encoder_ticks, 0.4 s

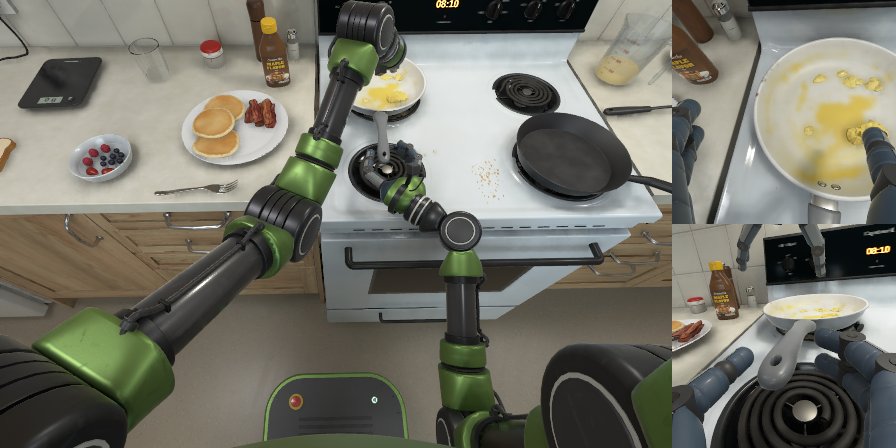R joints 3 -9 122 73 -58 29, 596 -122 79, 98 20 -2, 20 -98 0, 49, tips 0 -34 146, 12 33 146, -12 33 146. L joints -27 53 70 9 -75 102, 808 -82 147, 69 22 -69, 10 -97 -21, 126, tips 0 75 145, 12 -74 147, -12 -74 147. Torso joints 529. Camera 102 -3 609, 51 -1 -86, -2 -100 0
2077,1947,3435,2883,1393,2373,49,0,-34,146,12,33,146,-12,33,146,1746,2647,2847,2146,1198,3212,126,0,75,145,12,-74,147,-12,-74,147,529

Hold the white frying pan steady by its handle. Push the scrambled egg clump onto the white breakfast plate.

2068,1969,3403,2883,1403,2366,50,0,-34,146,12,33,147,-12,33,147,1685,2800,2463,2018,1400,3288,126,0,75,145,12,-74,147,-12,-74,147,529
